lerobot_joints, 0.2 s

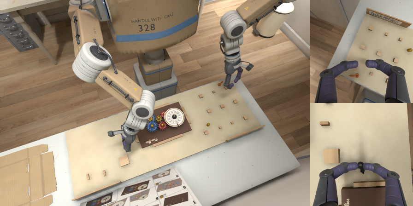R joints 101 8 -134 68 -73 14 -28, 462 -310 861, -3 -37 -93, -100 7 0, 10, tips 0 -15 130, 0 11 131. L joints 117 23 -124 128 -73 -18 -53, 401 264 933, 41 19 -89, 43 -90 0, 15, tips 0 17 127, 0 -14 127. Torso joints 498. Base. Camera 704 -230 1651, -42 13 -90, 34 94 -2
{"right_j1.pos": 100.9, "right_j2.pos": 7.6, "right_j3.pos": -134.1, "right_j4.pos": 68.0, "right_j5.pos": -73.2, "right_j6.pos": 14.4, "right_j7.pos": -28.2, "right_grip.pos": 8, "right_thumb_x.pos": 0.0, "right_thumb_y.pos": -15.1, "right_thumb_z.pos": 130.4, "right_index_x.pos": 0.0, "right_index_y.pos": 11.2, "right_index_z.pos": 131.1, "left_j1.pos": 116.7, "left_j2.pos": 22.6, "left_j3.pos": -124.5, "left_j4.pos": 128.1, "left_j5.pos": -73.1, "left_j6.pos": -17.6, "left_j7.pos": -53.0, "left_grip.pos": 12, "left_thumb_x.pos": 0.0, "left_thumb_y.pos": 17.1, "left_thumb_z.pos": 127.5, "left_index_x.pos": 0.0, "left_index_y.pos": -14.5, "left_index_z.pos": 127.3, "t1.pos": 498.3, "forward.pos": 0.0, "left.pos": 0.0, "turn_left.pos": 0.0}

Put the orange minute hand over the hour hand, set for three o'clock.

{"right_j1.pos": 105.6, "right_j2.pos": 9.1, "right_j3.pos": -133.0, "right_j4.pos": 79.9, "right_j5.pos": -71.2, "right_j6.pos": 9.2, "right_j7.pos": -32.9, "right_grip.pos": 0, "right_thumb_x.pos": 0.0, "right_thumb_y.pos": -9.8, "right_thumb_z.pos": 127.7, "right_index_x.pos": 0.0, "right_index_y.pos": 3.6, "right_index_z.pos": 127.3, "left_j1.pos": 117.1, "left_j2.pos": 11.5, "left_j3.pos": -127.8, "left_j4.pos": 126.6, "left_j5.pos": -74.2, "left_j6.pos": -11.0, "left_j7.pos": -29.3, "left_grip.pos": 21, "left_thumb_x.pos": 0.0, "left_thumb_y.pos": 22.0, "left_thumb_z.pos": 130.1, "left_index_x.pos": 0.0, "left_index_y.pos": -20.8, "left_index_z.pos": 130.5, "t1.pos": 498.3, "forward.pos": 0.0, "left.pos": 0.0, "turn_left.pos": 0.0}
